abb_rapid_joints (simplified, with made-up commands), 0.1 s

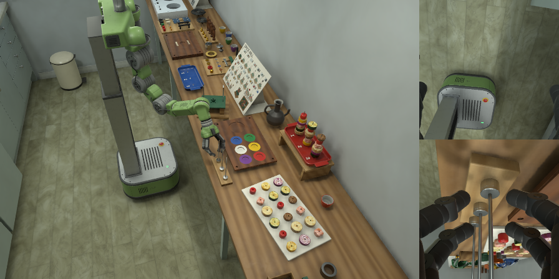R joints 54 -3 48 76 22 -106 -39, 360 -674 926, 15 -55 -82, 97 26 0, 33, tips 18 -25 147, 18 24 146, -18 24 146, -18 -24 146. L joints 89 28 52 28 128 137 -135, 95 750 933, 0 0 -100, 100 10 0, 126, tips 18 74 147, 18 -74 147, -18 -74 147, -18 74 147. Torso joints 685. Base. Camera 4 -1731 2141, 20 67 -71, 96 -29 0
T_ROB_R: MoveAbsJ [54.4,-3.2,47.8,75.8,21.7,-105.5,-39.1], v10, fine, tool0;
T_ROB_R: g_MoveTo 33.1;
T_ROB_R: Set_thumb [18.4,-24.9,146.6];
T_ROB_R: Set_index [18.4,24.2,146.5];
T_ROB_R: Set_middle [-18.4,24.2,146.5];
T_ROB_R: Set_ring [-18.4,-24.3,146.5];
T_ROB_L: MoveAbsJ [88.5,27.6,52.0,28.1,128.0,137.4,-135.1], v10, fine, tool0;
T_ROB_L: g_MoveTo 126.1;
T_ROB_L: Set_thumb [18.4,74.0,146.6];
T_ROB_L: Set_index [18.4,-74.0,146.6];
T_ROB_L: Set_middle [-18.4,-74.0,146.6];
T_ROB_L: Set_ring [-18.4,74.1,146.5];
Set_torso [685.3];
Set_base [0.0,0.0,0.0];

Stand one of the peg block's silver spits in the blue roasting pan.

T_ROB_R: MoveAbsJ [55.1,-0.1,45.1,72.7,20.3,-101.9,-40.9], v150, fine, tool0;
T_ROB_R: Set_thumb [18.4,-25.3,146.1];
T_ROB_R: Set_index [18.4,24.7,147.1];
T_ROB_R: Set_middle [-18.4,24.7,147.1];
T_ROB_R: Set_ring [-18.4,-24.7,147.1];
T_ROB_L: MoveAbsJ [88.5,27.5,52.1,28.1,128.0,137.4,-135.1], v10, fine, tool0;
